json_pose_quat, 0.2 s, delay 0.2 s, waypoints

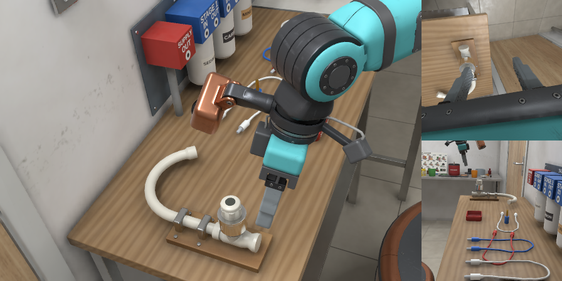R 348 515 232, 15 26 -95, -36 91 19, 70. Camera 104 885 755, 50 -55 -67, -80 -59 -11
{"arm": {"position": [0.348, 0.515, 0.232], "rotation": [0.097, -0.173, 0.973, 0.117], "gripper": 0.070}}

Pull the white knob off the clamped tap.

{"arm": {"position": [0.413, 0.462, 0.176], "rotation": [0.300, -0.357, 0.868, 0.172]}}
